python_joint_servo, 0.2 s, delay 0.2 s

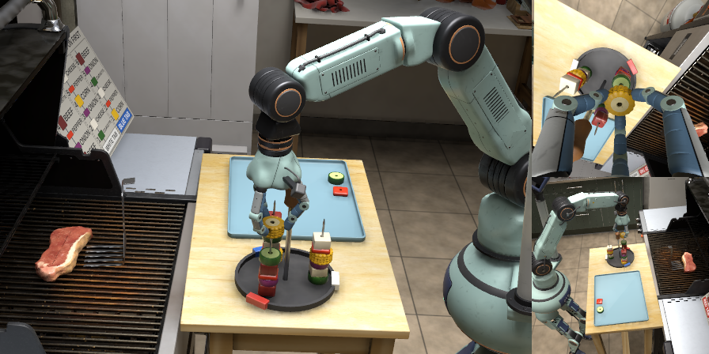R joints -47 26 75 -7 76 32, 378 388 1115, -1 -4 -100, 96 29 -2, 38, tips 0 -27 147, 23 13 146, -24 13 146. Torso joints 281. Base. Camera 18 1499 1832, 28 -83 -47, -94 -35 6
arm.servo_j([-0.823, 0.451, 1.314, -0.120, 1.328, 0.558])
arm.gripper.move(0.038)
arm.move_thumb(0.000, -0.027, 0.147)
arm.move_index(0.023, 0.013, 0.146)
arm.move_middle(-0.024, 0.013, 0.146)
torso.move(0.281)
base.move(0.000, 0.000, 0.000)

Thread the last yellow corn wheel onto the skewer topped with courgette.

arm.servo_j([-0.815, 0.477, 1.392, -0.123, 1.221, 0.564])
arm.gripper.move(0.024)
arm.move_thumb(0.000, -0.019, 0.144)
arm.move_index(0.015, 0.006, 0.143)
arm.move_middle(-0.015, 0.008, 0.143)
